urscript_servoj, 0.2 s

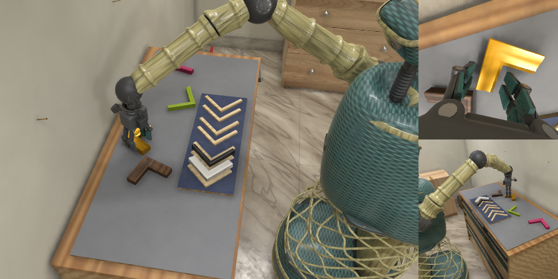R joints 126 -7 36 71 -28 -62 67, 841 146 54, 0 0 -100, -41 -91 -1, 61. Torso joints 415. Base. Camera 334 986 1102, 19 -64 -74, -96 -28 0
servoj([2.2021, -0.1225, 0.6304, 1.2402, -0.4925, -1.0789, 1.1625])
rq_move(116)
set_torso([0.415])
set_base([0.000, 0.000, 0.0000])

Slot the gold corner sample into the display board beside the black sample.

servoj([2.1892, -0.1270, 0.6211, 1.2452, -0.4948, -1.0579, 1.1632])
set_base([0.000, 0.000, -0.0001])
